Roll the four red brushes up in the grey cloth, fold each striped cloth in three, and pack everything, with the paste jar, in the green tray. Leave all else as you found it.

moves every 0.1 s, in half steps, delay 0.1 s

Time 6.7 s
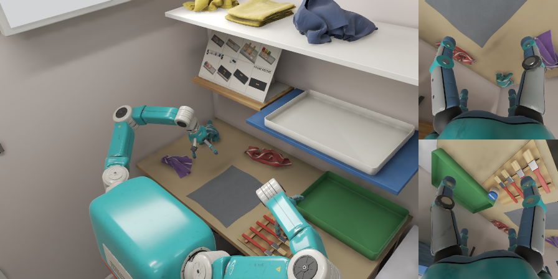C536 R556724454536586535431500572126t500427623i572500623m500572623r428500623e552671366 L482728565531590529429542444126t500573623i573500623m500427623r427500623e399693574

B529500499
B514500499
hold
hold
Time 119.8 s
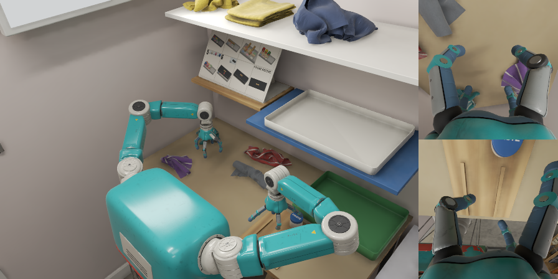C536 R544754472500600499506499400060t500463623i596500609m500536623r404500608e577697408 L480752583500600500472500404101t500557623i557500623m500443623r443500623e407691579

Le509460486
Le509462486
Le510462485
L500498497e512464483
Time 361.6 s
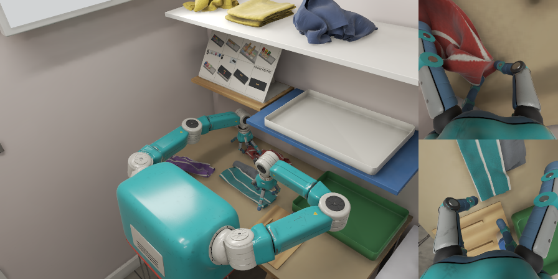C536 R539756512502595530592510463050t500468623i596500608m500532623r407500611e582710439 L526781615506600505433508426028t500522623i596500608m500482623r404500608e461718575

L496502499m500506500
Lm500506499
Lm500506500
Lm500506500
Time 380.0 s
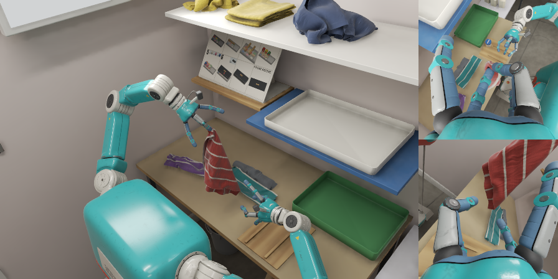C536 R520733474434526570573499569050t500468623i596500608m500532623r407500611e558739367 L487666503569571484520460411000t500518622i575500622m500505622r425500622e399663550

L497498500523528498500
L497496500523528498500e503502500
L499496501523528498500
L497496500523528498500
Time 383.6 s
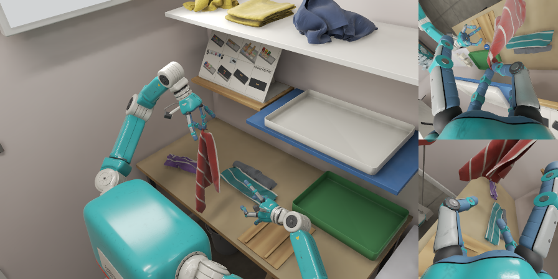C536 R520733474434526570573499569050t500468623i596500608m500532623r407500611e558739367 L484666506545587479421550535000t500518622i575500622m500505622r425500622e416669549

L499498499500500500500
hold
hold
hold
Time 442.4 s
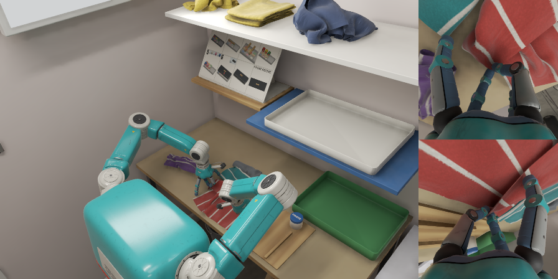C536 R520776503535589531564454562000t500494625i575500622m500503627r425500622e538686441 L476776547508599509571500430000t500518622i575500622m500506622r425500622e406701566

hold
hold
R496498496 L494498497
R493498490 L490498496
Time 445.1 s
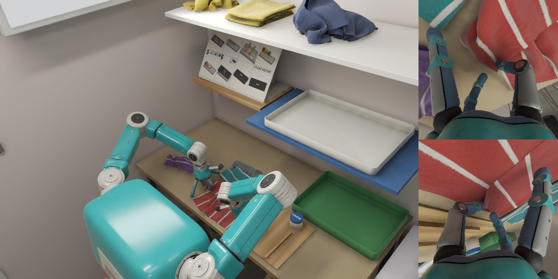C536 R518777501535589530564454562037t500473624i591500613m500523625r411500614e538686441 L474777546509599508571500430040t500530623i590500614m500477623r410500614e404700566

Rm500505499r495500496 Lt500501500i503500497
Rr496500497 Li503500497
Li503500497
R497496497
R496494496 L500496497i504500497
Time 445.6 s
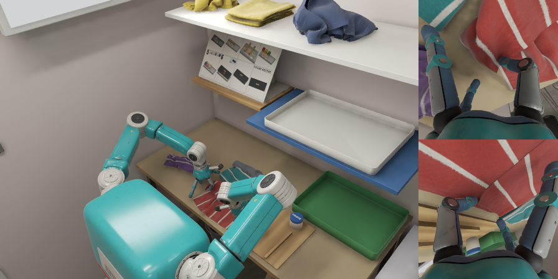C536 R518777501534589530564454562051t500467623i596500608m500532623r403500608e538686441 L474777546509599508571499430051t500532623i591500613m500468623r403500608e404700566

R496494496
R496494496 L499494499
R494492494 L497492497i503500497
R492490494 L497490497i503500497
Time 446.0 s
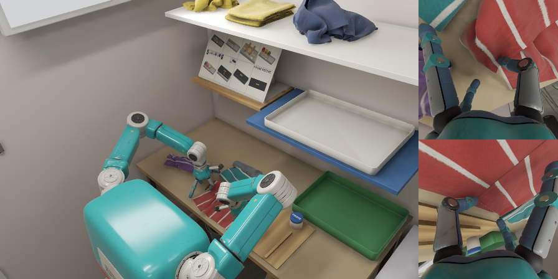C536 R517776500534589531564454562051t500467623i596500608m500532623r404500608e537685441 L474776546509599508571499430051t500532623i594500611m500468623r403500608e404700566

R492490494 L497488497
R492486491 L496486499i502500498
R492482491 L496482499
R492478491 L497478497
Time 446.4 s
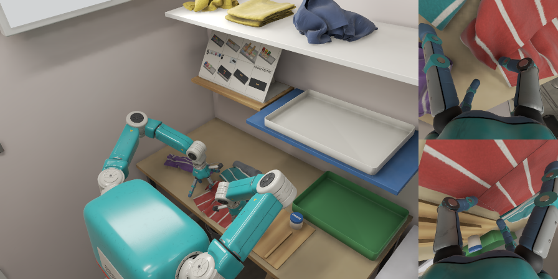C536 R516774499534589530564454562051t500467623i596500608m500532623r404500608e537683440 L473774546509599508571499430051t500532623i593500611m500468623r403500608e403698566

R492476491 L496476496i502500498
R492478491497494500500 L496480496
R490478490494488500500 L496486496i502500498
R490474490490480498500 L494486494i502500498
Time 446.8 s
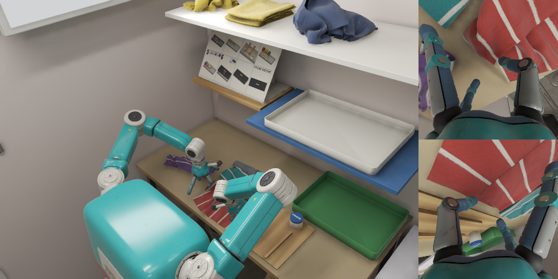C536 R514770497534589530562455564051t500467623i596500608m500532623r404500608e537680438 L473770545509599508571499430051t500532623i592500612m500468623r403500608e402697566

R490470487486476500500 L494484494501500499500
R489470486486474500500 L493482493i502500498
R489474486487472498500 L493482493501500499500
R492482489489472500500 L493482493501500499500
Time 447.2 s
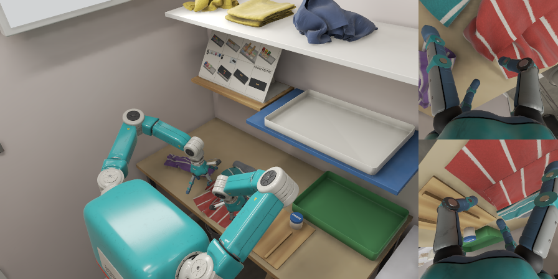C536 R512764494529592527548461578051t500467623i596500608m500532623r404500608e537676435 L472767544509599509571499430051t500532623i591500613m500468623r403500608e401695565

R493490490490472498500 L492484491501500499500
R495494491490472498500 L490486490501500499500i504500497
R493496493490472498500 L490486490501500499500
R493496493492470497500 L490486490501500499500
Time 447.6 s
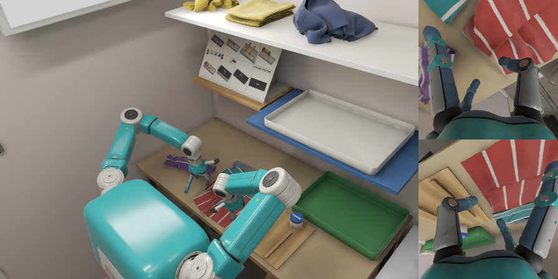C536 R510762492524594526530468590051t500467623i596500608m500532623r404500608e539675433 L470764542510599510571499430051t500532623i591500613m500468623r403500608e399693565

R493496493492470497500e499494496 L489490488i503500497
R495496491492472497500 L488492487501502499500i503500497
R495494491492472497500 L488492487i503500497
R493494493492472497500 L488492487
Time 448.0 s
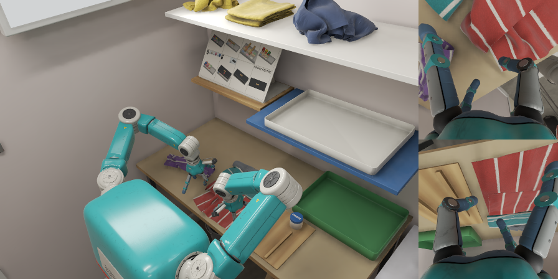C536 R509762491521595525508473596051t500467623i596500608m500532623r404500608e539674431 L468763540512599511571499429051t500532623i593500612m500468623r403500608e398692565

R493496493492472497500 L488494487
R493496493490470496500 L488496487501500499500
R495496491489470497500 L489496486
R495494491490472498500 L489494486
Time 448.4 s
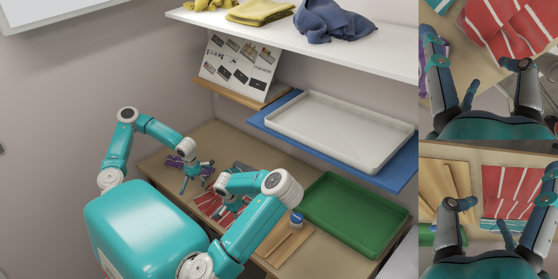C536 R508762489518596522485480597051t500467623i596500608m500532623r404500608e540674431 L466762537512599511571499429051t500532623i593500611m500468623r403500608e397692565

R493494493492472497500 L489494486500502500500
R493496493492472497500 L488494484
R493496493492472497500 L486496486501502499500
R495496491492472497500e499496499 L488496487
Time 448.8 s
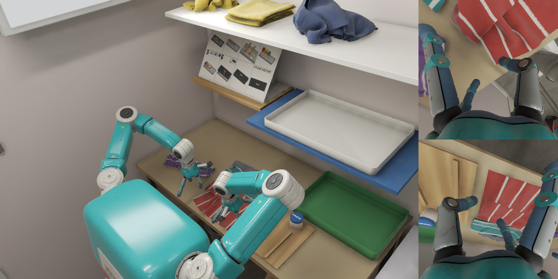C536 R507761488516597519465488593051t500467623i596500608m500532623r404500608e540675430 L463761534512599511570499428051t500532623i593500611m500468623r403500608e396691565

R493496490492470497500 L488494487
R492494491492470497500 L488494487
R493494493490472498500 L489496486
R494496494492474497500 L489496486501502499500
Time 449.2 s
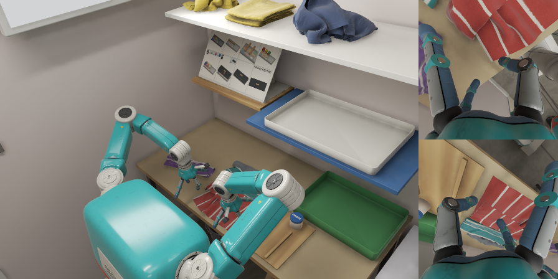C536 R505761486514598516444494583051t500467623i596500608m500532623r404500608e540675430 L461761531513598512570499428051t500532623i593500611m500468623r403500608e395691565

R494496494493478498500 L489496488
R494496494496484499500 L492496491
R499496496496488499500 L494496494
hold
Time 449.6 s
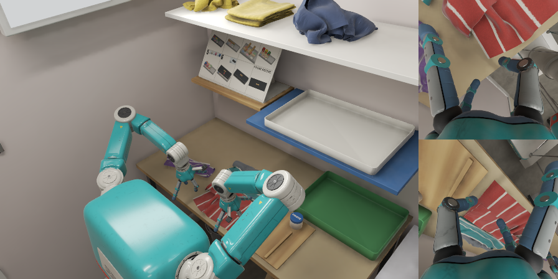C536 R504760485513598513433499574051t500467623i596500608m500532623r404500608e541675430 L459760529514598512569499428051t500532623i593500611m500468623r403500608e395690565

R499498499
hold
hold
R497506500500498500500 L501506499500504500500e509500497
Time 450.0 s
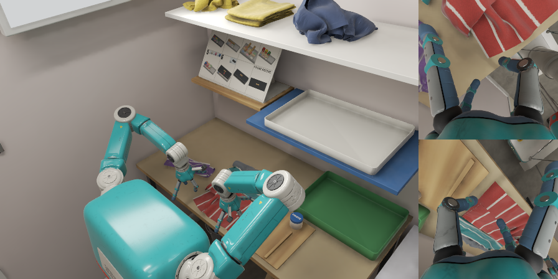C536 R504760485513598513431500573051t500467623i596500608m500532623r404500608e541675430 L459760529514598512569499428051t500532623i593500611m500468623r403500608e394690565

R494514500 L507514499500508500500e511502500
R493524501501498501500 L511522500500510500500
R491530503 L511530500500512500500
R490532504501498501500 L511532500501516499500
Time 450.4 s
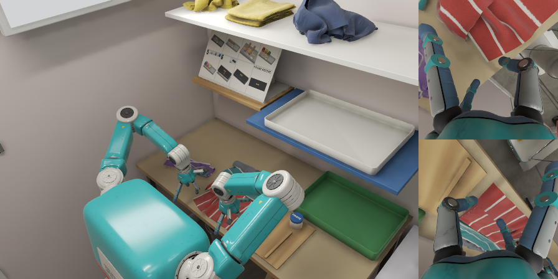C536 R503766485512598513430499572051t500467623i596500608m500532623r404500608e541678433 L461766529514598511563500423051t500532623i593500611m500468623r403500608e397692565

R490530504503498500500 L513532499501516499500
R490532501503498500500 L513532499500514500500
R493532501501498501500e494516517 L511532500500512500500
R494532503501498501500 L507532502500508500500
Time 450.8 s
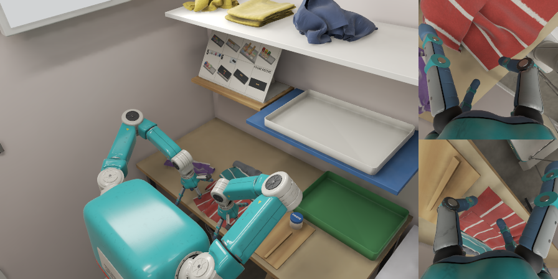C536 R502774486512598515429498570051t500467623i596500608m500532623r404500608e540682437 L464773529516598510555500416051t500532623i593500611m500468623r403500608e401698566

R496532501 L503532500500504500500
R499530499 L501530499
R499524499 L500526497
R499516499 L499518499
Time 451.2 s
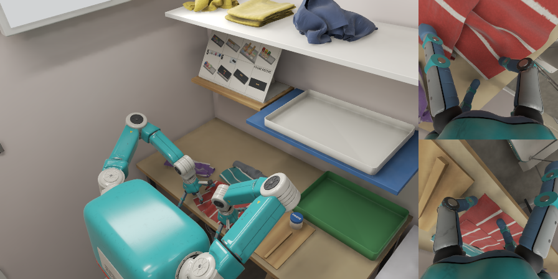C536 R501780487511598515429497570051t500467623i596500608m500532623r404500608e540687439 L465781529516598510553500415051t500532623i593500611m500468623r403500608e403702567

R499512499 L499512499
L499506499
Rt500501501
hold
hold
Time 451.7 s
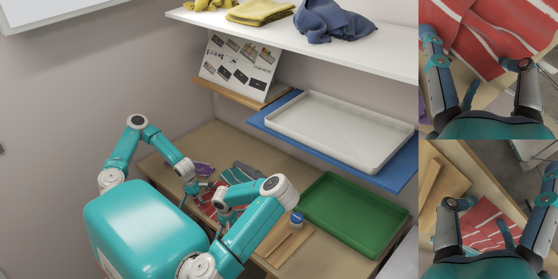C536 R501781486512598515429498570051t500468623i596500608m500532623r404500608e540687440 L465781529516598510553500415052t500532623i593500611m500467623r403500608e403703567

Rt500504501m500495500 Lt500496500m500504500
R499506501 L499504499
Rt500505500 L500504497
R497506503t500506500m500495500 Lt500495500
Rm500495500 L500504497m500505500
R496506504m500495500 Lt500499500m500501500
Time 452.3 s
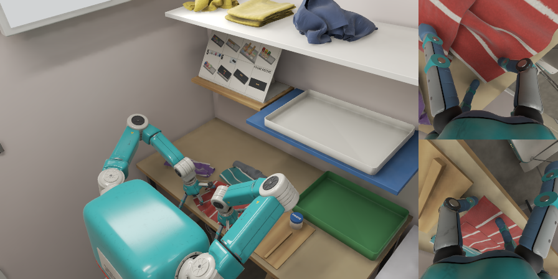C536 R501781486513598514429499570047t500468624i596500608m500528623r404500608e539687440 L465781529516598510553500415051t500530623i593500611m500467623r403500608e404703567

Rt500507499m500494500 Lt500493498i502500498m500511497r501500501
R496506504m500494500 L500504497t500487495i499500500m500521493r504500503
R494506506m500494500 Lt500482493i497500503m500526490r506500505
Rm500493499 Lt500484494i496500503m500520492
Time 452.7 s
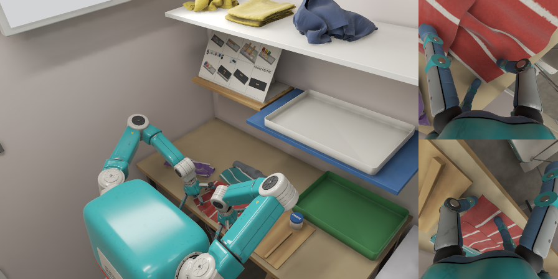C536 R501781487513598514429499570042t500468624i596500608m500523624r404500608e539687441 L465782528516598510553500415029t500522621i591500613m500480619r406500610e404704566

Rt500507499m500493499 L501498499t500490496i496500503r505500504
R496506501t500507499m500494499 Lt500498501i496500503m500501502r505500504
Rm500494500 Lt500503504i496500503m500493506r506500504
Rt500507499m500495500 Lt500503504m500495505r506500504
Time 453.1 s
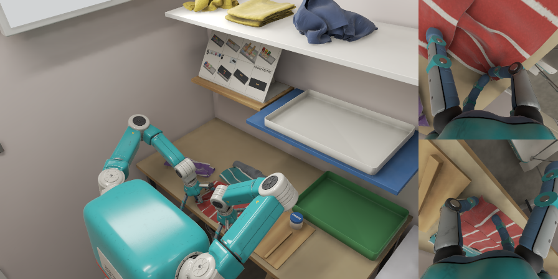C536 R500781487513598514429499570034t500469624i596500608m500516623r404500608e539687441 L466782528516598510553500415005t500510617i587500616m500492615r412500615e404704566

Rm500495500 Lt500498502m500500502r505500503
Rt500503499m500494500 Lt500496501m500505500r505500503
Rm500494500 Lt500495500m500507499r504500502
Rm500493499 Lt500494498m500508497r504500502
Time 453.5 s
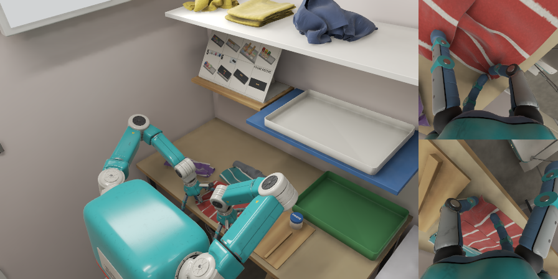C536 R500781487512598515429498570030t500469624i596500608m500512624r404500608e539687441 L466782528516598510553500415005t500509620i584500618m500491619r418500619e404703566

Rt500505498m500495497 Lt500493497m500509496r503500502
Rt500512496i498500502m500486492r502500502 Lt500492496m500510494r503500502
Rt500518493i496500503m500478485r505500504 Lt500491495m500511493r502500501
Rt500518493i495500504m500480485r506500505 L497498500t500490494m500513492r500500499
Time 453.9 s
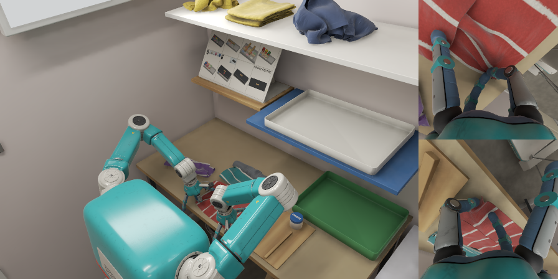C536 R500781487512598515429498570014t500475621i595500609m500503620r404500609e539688441 L466782528516598510553500415000t500505619i584500618m500495618r421500621e404704566

R499498501t500511496i495500504m500488491r505500504 Lt500493496m500509495r500500499
R500494500t500505499i495500504m500494497r505500504 L499496499t500492495m500511493r501500500
R500492500t500502500i495500504m500497499r505500504 L499496499t500495498m500505498r503500501e501492499
R499492499t500499501i494500504m500501502r506500504 L499494499t500498500m500501500
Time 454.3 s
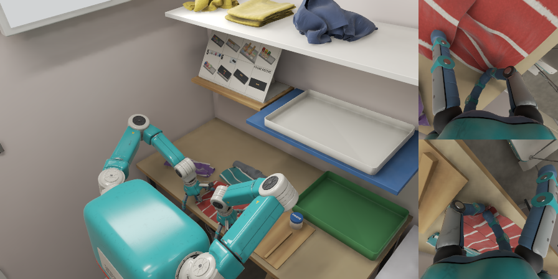C536 R500781488511598515429497570000t500483620i589500614m500496616r411500614e539688441 L466782528516598510553500415000t500505619i584500618m500497618r423500621e405703566

Rt500501500i494500504m500500502
Rt500503500i494500503m500499502 Lt500497499m500502499
Ri494500503m500497500r504500502 Lm500503499
Rt500504499i494500503r504500502
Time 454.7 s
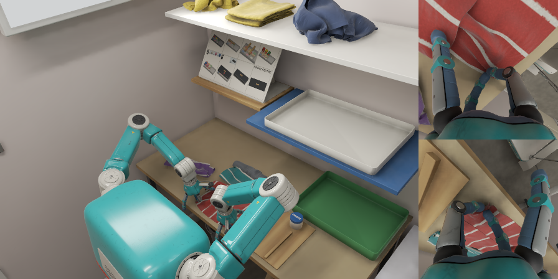C536 R500781488511598515429497570000t500482621i582500618m500496618r416500618e539688440 L465781528516598510553500415000t500505621i584500618m500495619r425500622e404702566

Rm500496499r504500502
Rt500505498i497500502r504500502 Lm500504498
Ri497500502m500495498r504500502
R499500499m500495499r504500502 Lt500496498
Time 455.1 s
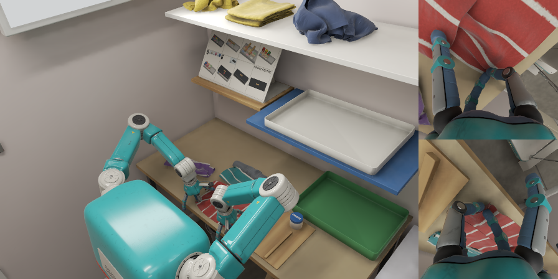C536 R500781488511598515429497570000t500482622i577500621m500495619r422500621e539688440 L465781528516598510553500415000t500505621i584500618m500495619r425500622e405702566

Ri498500501
hold
Rt500508496m500492496 Lm500504498
Rt500510495m500490494
R500496500t500513494m500487491 L499494499
R500490500t500514493m500485489 L497488500
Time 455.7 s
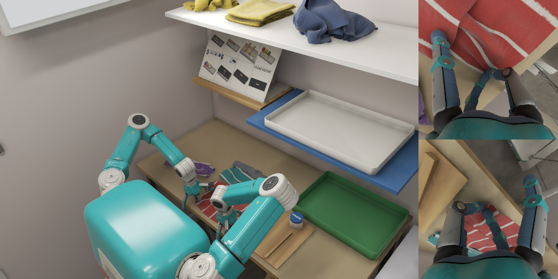C536 R500781488511598515429497570000t500481623i576500622m500494620r424500622e539688441 L465781528516598510553500415000t500504621i584500618m500495619r425500622e404702566

R500480500t500515492m500484488 L494480500500496500500
R500474503t500510495i499500500m500491494r501500500 L491476503500492500500m500505498
R500472508499502499500t500507497m500496498 L491472505500490500500
R501472510497504497500 L491472508500490500500t500494497m500507496
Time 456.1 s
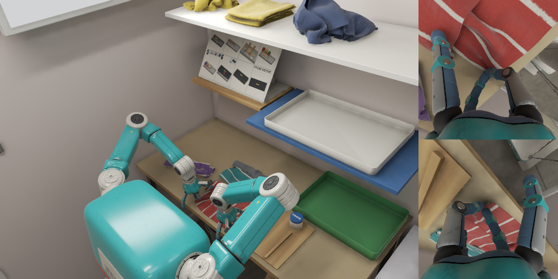C536 R500777488511598515429497570000t500480623i575500622m500494620r425500622e539685439 L464777528515598510556500417000t500505621i584500618m500495620r425500622e402699566

R503472511497504497500e491484503 L490474510501488501500t500500502i512500490m500498503r479500487
R504474513i501500500m500495497e493484501 L491476511501488501500t500499502m500499503
R507476513497502500500 L498476513501490501500t500498501m500500502
R508478514 L503476514499492501500m500504501
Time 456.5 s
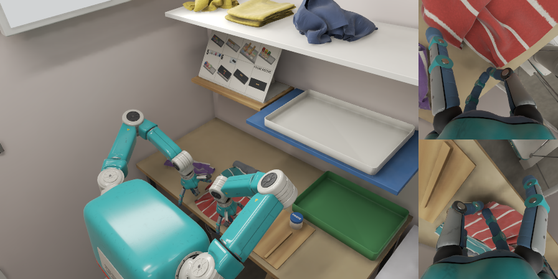C536 R501772491513598513431500572000t500480623i575500622m500494621r425500622e537682440 L463772531514598512563501422000t500505624i591500613m500493623r408500612e399696566

R507478516499500501500e513512493 L508476514497492500500t500495497i504500496m500506497
R503486509e516518493 L505484509t500489494i501500499m500514492r504500503
Lt500494497i498500502m500506496r505500504
L500498500t500495498m500505497r505500504
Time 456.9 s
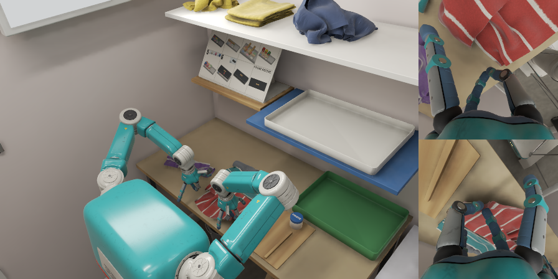C536 R502769493512599511431500572000t500480623i576500622m500494621r425500622e539685439 L464769533513599511567500425000t500504623i591500613m500495623r406500611e398695565

L499498499t500496498m500505497r505500504
Lm500505497r505500504
L499498496t500501498i501500499m500501498r502500502
L500500492503502497500t500513500i504500497m500489500r497500498
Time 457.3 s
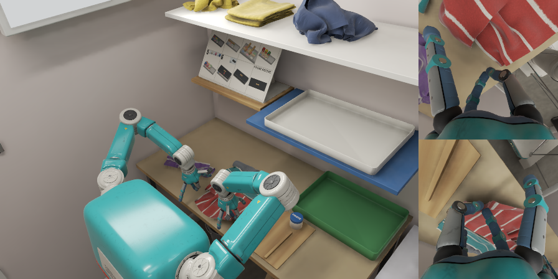C536 R502769493512599511431500572000t500480623i576500622m500494621r425500622e539684439 L464769533513599511567500425000t500504624i590500614m500494623r412500615e398695565

L502504487504504496500t500523500i505500496m500478500r493500494
L502506482504504493500t500522500i506500495m500477501r495500496
L502508482504502493500t500515500
L503510483506502494500i502500498r497500497
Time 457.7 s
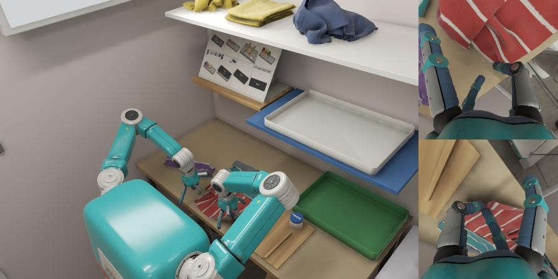C536 R502769493512599511431500572000t500480623i576500622m500494621r425500622e539684439 L465770531517598514565500424038t500526623i595500610m500475623r408500612e401696566

L503512486506502494500t500502500m500497500r497500497
L503514489503502494500r497500497
L502516490503500494500
L503516489503500494500r497500497
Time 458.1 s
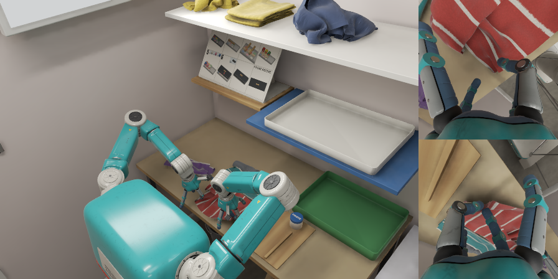C536 R502769493512599511431500572000t500480623i576500622m500494621r425500622e539684439 L466774528521596517564499423046t500530623i596500609m500470623r407500612e404698566

L502516490501500496500r497500497
L500516494501500496500
L500516497
L500518497r495500495
